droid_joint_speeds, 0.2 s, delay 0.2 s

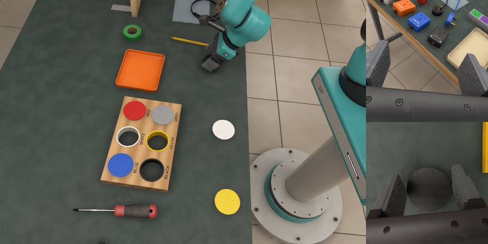R joints -1 33 117 87 -26 97, 557 -248 30, 47 -14 -87, -28 -96 0, 64. L joints 19 4 144 17 -52 155, 423 499 196, 83 46 -31, 49 -87 3, 94. Camera 761 391 739, -11 -49 -86, -99 11 6

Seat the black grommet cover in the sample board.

[-0.27, 0.03, -0.28, 0.68, -0.10, -0.73, 0.43, 0.00, 0.00, 0.00, 0.00, 0.00, 0.00, 0.00]
